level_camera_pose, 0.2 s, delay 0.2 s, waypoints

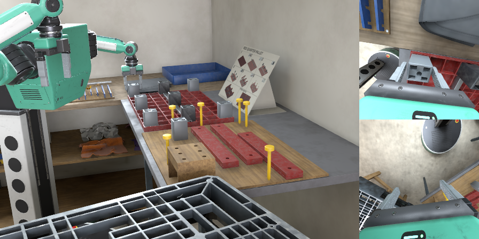R -372 239 1240, 0 100 0, 29 0 96, 110. L -271 507 2269, 0 100 -1, 97 0 22, 68. Base. Camera 576, -1 29 96, 100 4 0
R407560560500600500529500596110 L432627817500600499597500522068 B500500500

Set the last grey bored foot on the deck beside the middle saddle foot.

L432624817499600499598501522068 B500501500
